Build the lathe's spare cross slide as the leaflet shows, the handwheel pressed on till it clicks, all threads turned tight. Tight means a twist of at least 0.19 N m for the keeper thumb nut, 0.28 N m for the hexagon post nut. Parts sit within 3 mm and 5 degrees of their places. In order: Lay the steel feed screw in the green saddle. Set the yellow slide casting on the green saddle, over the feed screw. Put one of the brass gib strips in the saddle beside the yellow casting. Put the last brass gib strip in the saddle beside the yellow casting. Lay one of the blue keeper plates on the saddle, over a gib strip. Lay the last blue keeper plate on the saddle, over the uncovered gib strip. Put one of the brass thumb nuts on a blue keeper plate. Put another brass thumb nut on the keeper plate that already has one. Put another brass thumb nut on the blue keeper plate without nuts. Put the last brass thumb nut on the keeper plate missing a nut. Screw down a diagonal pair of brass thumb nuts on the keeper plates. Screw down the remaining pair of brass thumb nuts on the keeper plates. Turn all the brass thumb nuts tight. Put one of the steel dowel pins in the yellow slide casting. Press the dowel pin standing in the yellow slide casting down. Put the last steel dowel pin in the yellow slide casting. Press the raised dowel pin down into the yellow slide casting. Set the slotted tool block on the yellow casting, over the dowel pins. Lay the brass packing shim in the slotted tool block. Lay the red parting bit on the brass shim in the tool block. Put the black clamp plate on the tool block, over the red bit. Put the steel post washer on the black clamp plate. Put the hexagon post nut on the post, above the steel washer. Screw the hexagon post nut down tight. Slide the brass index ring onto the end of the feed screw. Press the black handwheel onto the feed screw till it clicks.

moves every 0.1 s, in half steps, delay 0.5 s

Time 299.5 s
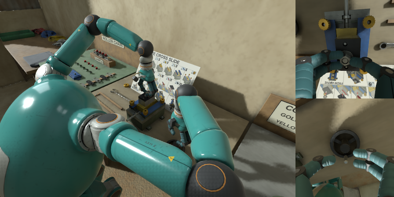C537 R532630354500600501547500411032t500474629i512524631m488524631e527568279 L499613410506600492435510576010t500517628i512489630m488489631e433540451

L499502498502610499500
L499502498502610496500e515518497
L499502498503608493500
L499502498501610494500
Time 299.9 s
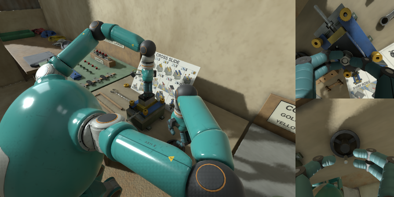C537 R532630354500600501547500411032t500474629i512524631m488524631e527568279 L498613410500599490505510599010t500517628i512489631m488489631e437549456

L500502500501608494500
L500502497501610494500
L500502497498610494500
L500502497496610495500
